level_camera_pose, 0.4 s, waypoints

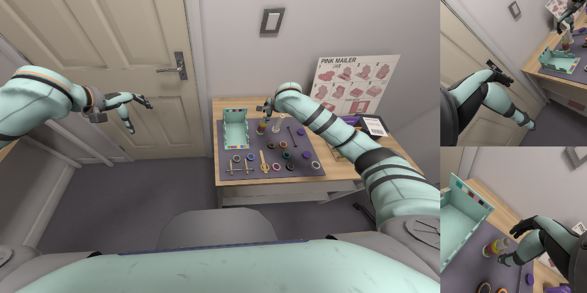R 207 476 465, -1 100 1, 12 -1 99, 48, tips 13 9 105, 20 69 105, 6 70 105. L -243 336 317, 19 98 4, -30 10 -95, 81, tips 13 10 103, 18 -89 104, 3 -90 105. Base. Camera 1434, 0 84 54, 100 0 0
R552619366499600501512499599048t500500500i500500500m500500500 L439584329519598504470510405081t500500500i500500500m500500500 B500500500

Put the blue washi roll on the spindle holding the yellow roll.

R544626349499600500512500599048
